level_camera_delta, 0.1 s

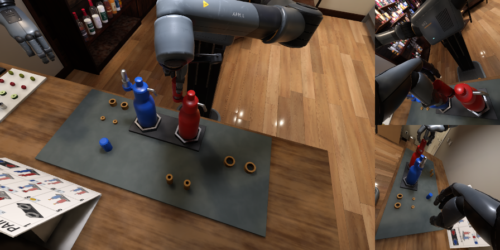R -447 397 527, 0 100 -1, 68 -1 -73, 30, tips 17 24 124, 26 70 124, 6 70 125, -13 40 67. L -14 403 427, 0 100 0, 14 0 -99, 49, tips 17 -14 124, 26 -79 125, 6 -79 125, -13 -40 65. Base. Camera 704, 3 83 55, 100 -4 0

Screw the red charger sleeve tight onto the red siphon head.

R500500500500500500501t500500500i500500500r500500500 L500500500500496500499t500499500i500500500m500500500r500500502 B500500500
